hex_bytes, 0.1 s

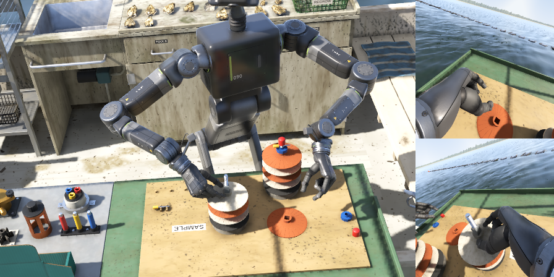R -65 1369 1384, 76 64 10, 12 1 -99, 20, tips 15 23 124, 16 73 125, 6 44 65, -10 42 57, -22 40 53. L 231 1381 1360, -59 67 -46, -61 0 79, 21, tips 15 -22 124, 15 -73 125, 6 -44 74, -10 -40 66, -21 -39 60. Base. Camera 1538, -5 64 77, 100 8 0

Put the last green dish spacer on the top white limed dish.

7B179C7A17C9804830B2180080080080080080080080080080080981E80280981D7C882984F78E7F9871BFA800800800800800800800800800800800800800800800800800800
